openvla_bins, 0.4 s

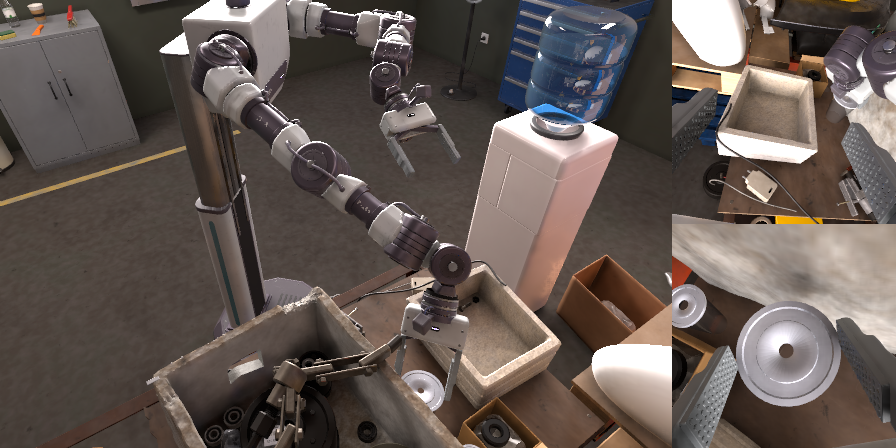R 154 292 810, -20 98 4, -94 -20 26, 81. L 203 -128 952, 40 84 -36, -90 30 -31, 104. Camera 868, -2 -75 -66

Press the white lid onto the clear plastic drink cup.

127 133 131 128 128 128 165 128 128 128 128 128 128 255
